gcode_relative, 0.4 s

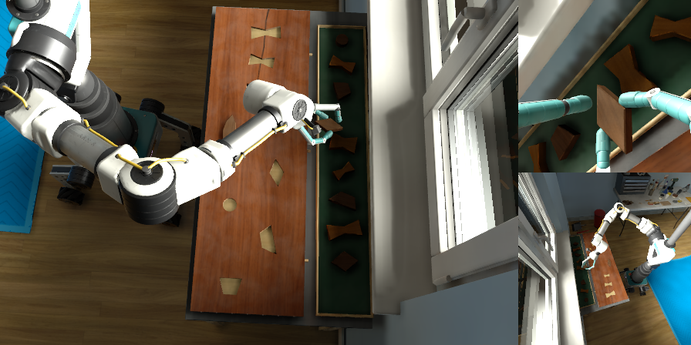R 729 10 82, 57 27 -78, -70 -33 -63, 34, tips 0 -22 199, 22 11 199, -22 11 199. Base. Camera 660 -573 1377, -6 30 -95, 98 22 0

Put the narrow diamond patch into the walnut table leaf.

G91 G1 X-18.3 Y-36.2 Z0.5 A-0.1 B-0.3 C-23.8 S19.4
